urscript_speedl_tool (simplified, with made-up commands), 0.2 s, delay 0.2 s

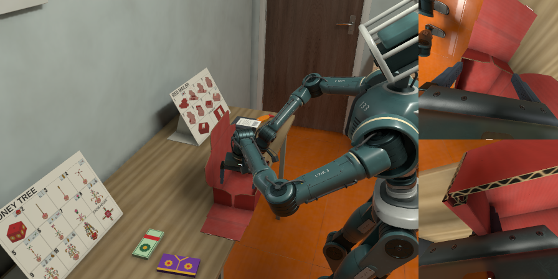R 137 958 1412, -39 91 14, -35 0 -94, 9. L 81 846 1159, -8 99 12, -98 -10 16, 109. Base. Camera 1763, -2 49 87, 100 3 0

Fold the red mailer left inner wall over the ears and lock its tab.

right: speedl(in_tool([-0.007, 0.001, -0.041, -0.01, 0.02, 0.00]), a=5)
right: rq_move(255)
left: speedl(in_tool([0.138, -0.041, 0.024, -0.07, -0.34, -1.02]), a=5)
left: rq_move(124)
set_base([0.000, 0.000, 0.00])
